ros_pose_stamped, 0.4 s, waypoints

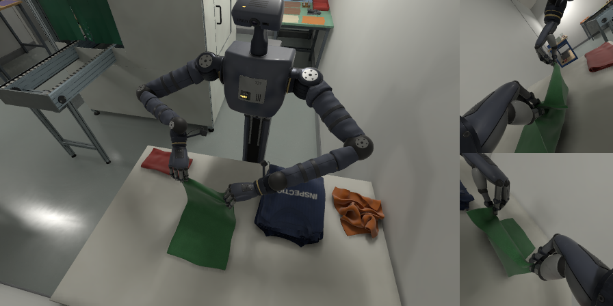R 521 -165 996, 22 3 -97, 87 44 21, 0, tips 15 39 125, 23 52 126, 4 52 126, -12 47 121, -28 49 109. L 538 35 961, 22 -44 -87, -39 78 -49, 0, tips 20 -44 124, 22 -57 127, 4 -45 124, -12 -47 121, -28 -49 109. Base. Camera 960 198 1767, -62 -23 -75, -33 94 -1
right_pose: {position: {x: 0.5213, y: -0.1652, z: 0.9962}, orientation: {x: 0.522, y: 0.845, z: 0.071, w: 0.088}}
right_gripper: {position: 0.0000}
right_thumb: {thumb_x: 0.0147, thumb_y: 0.0388, thumb_z: 0.1251}
right_index: {index_x: 0.0225, index_y: 0.0519, index_z: 0.1262}
right_middle: {middle_x: 0.0044, middle_y: 0.0519, middle_z: 0.1260}
right_ring: {ring_x: -0.0121, ring_y: 0.0469, ring_z: 0.1213}
right_little: {little_x: -0.0276, little_y: 0.0486, little_z: 0.1093}
left_pose: {position: {x: 0.5375, y: 0.0353, z: 0.9615}, orientation: {x: -0.224, y: 0.941, z: -0.247, w: 0.057}}
left_gripper: {position: 0.0000}
left_thumb: {thumb_x: 0.0198, thumb_y: -0.0443, thumb_z: 0.1243}
left_index: {index_x: 0.0221, index_y: -0.0568, index_z: 0.1273}
left_middle: {middle_x: 0.0037, middle_y: -0.0447, middle_z: 0.1243}
left_ring: {ring_x: -0.0124, ring_y: -0.0471, ring_z: 0.1214}
left_little: {little_x: -0.0279, little_y: -0.0491, little_z: 0.1093}
base: {forward: 0.0000, left: 0.0000, turn_left: 0.000}

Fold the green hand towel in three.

right_pose: {position: {x: 0.4718, y: -0.1705, z: 0.9591}, orientation: {x: 0.524, y: 0.848, z: 0.049, w: 0.065}}
right_thumb: {thumb_x: 0.0196, thumb_y: 0.0755, thumb_z: 0.1058}
right_index: {index_x: 0.0183, index_y: 0.0298, index_z: 0.1159}
right_middle: {middle_x: 0.0052, middle_y: 0.0413, middle_z: 0.1196}
left_pose: {position: {x: 0.4972, y: 0.0306, z: 0.9333}, orientation: {x: -0.211, y: 0.945, z: -0.243, w: 0.052}}
left_thumb: {thumb_x: 0.0195, thumb_y: -0.0766, thumb_z: 0.1066}
left_index: {index_x: 0.0188, index_y: -0.0326, index_z: 0.1160}
left_middle: {middle_x: 0.0052, middle_y: -0.0368, middle_z: 0.1195}
left_little: {little_x: -0.0277, little_y: -0.0498, little_z: 0.1093}
